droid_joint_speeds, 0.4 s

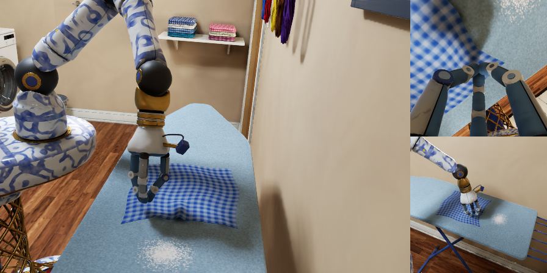R joints 33 40 -58 109 28 38 95, 102 -485 919, -24 -24 -94, -94 30 16, 0, tips 0 -7 147, 7 3 147, -6 4 148. Torso joints 512. Camera -280 -1064 1358, 63 67 -39, 75 -66 7

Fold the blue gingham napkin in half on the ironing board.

[0.08, -0.01, 0.04, -0.05, 0.01, 0.08, -0.05, 1.00, 0.000, -0.011, 0.001, 0.010, 0.009, 0.002, -0.013, 0.007, 0.003, 0.000]
